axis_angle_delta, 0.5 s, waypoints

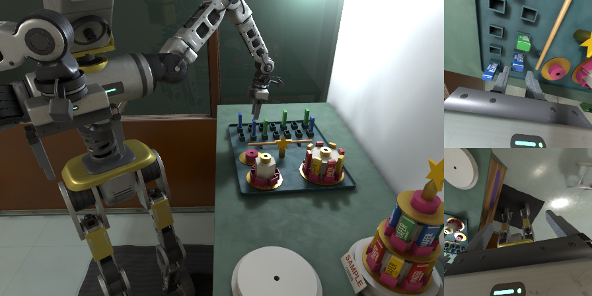R 388 -108 1220, 0 0 -100, 0 -100 0, 110. L 29 592 944, -7 -12 -99, 86 -51 0, 35. Base. Camera 887 -159 1525, -69 47 -55, 57 82 -2

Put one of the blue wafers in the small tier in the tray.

right position: 0.0 0.0 0.0
left position: 0.0 0.0 -3.1; rotation: -0.04 0.16 -0.99 1.0
base: 0.0 0.0 0.0
